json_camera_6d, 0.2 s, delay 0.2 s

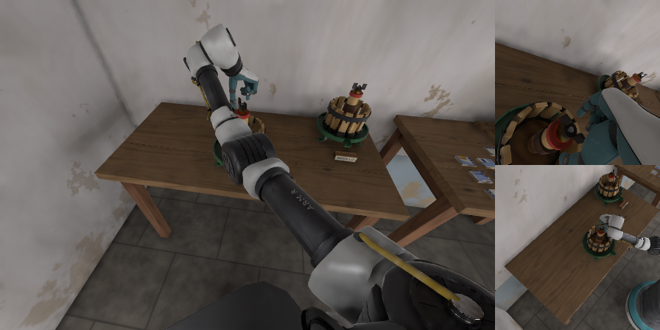R -23 -234 681, -3 69 72, 62 -55 56, 41, tips 15 8 125, 15 85 125, 7 44 74, -10 40 66, -21 39 59. Base. Head -26 43. Camera 632, 3 -69 -72
{"arm": {"position": [-0.023, -0.234, 0.681], "rotation": [-0.784, -0.462, 0.415, 0.620, -0.554, 0.556], "gripper": 0.041, "thumb": [0.015, 0.008, 0.125], "index": [0.015, 0.085, 0.125], "middle": [0.007, 0.044, 0.074], "ring": [-0.010, 0.040, 0.066], "little": [-0.021, 0.039, 0.059]}, "base": [0.000, 0.000, 0.000], "head": [-0.453, 0.751]}

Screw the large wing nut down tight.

{"arm": {"position": [-0.039, -0.219, 0.667], "rotation": [-0.785, -0.461, 0.414, 0.619, -0.555, 0.556], "gripper": 0.041, "thumb": [0.015, 0.008, 0.124], "index": [0.015, 0.085, 0.125], "middle": [0.007, 0.044, 0.074], "ring": [-0.010, 0.041, 0.066], "little": [-0.021, 0.039, 0.058]}, "base": [0.000, 0.000, 0.000], "head": [-0.452, 0.752]}
